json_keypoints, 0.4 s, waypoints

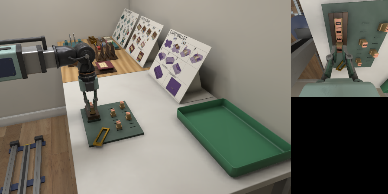R 101 -519 876, 0 0 -100, -1 -100 0, 15. Base. Camera -765 -445 1367, 83 -30 -47, -35 -94 -2
{"arm": {"points": [101.0, -518.8, 996.1, 100.7, -501.2, 876.1, 100.4, -535.9, 876.1]}, "base": [0.0, 0.0, 0.000]}

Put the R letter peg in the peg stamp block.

{"arm": {"points": [105.5, -518.9, 991.0, 105.2, -505.1, 871.0, 105.0, -532.4, 871.0]}, "base": [-0.4, 0.0, 0.000]}
